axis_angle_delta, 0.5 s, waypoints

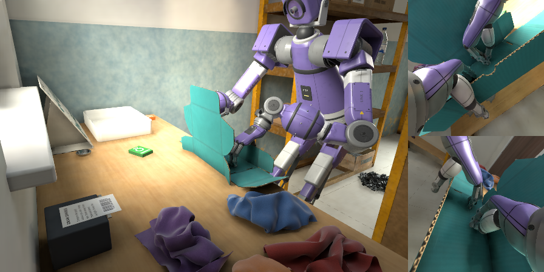R 507 -8 756, 5 10 -99, 34 93 11, 0, tips 15 50 122, 24 48 124, 5 49 123, -13 51 122. L 443 67 755, 2 0 -100, -99 10 -2, 90, tips 15 7 124, 21 -98 126, 4 -98 124, -13 -93 121. Base. Camera 1041 740 1155, -50 -80 -33, -85 53 2

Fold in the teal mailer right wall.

right position: -1.7 -2.3 2.9; rotation: -0.04 0.32 -0.95 13.3; thumb: 0.1 0.8 -0.5; index: -0.4 -0.4 -0.3; middle: 0.0 -0.1 -0.1; ring: 0.0 0.2 0.0
left position: -0.3 0.1 -1.0; rotation: 0.14 0.99 -0.05 2.3; gripper: 8.6; thumb: 0.0 0.1 0.1; index: 0.0 0.4 0.0; middle: 0.0 0.5 0.2; ring: 0.0 0.4 0.0
base: 0.0 0.0 0.0
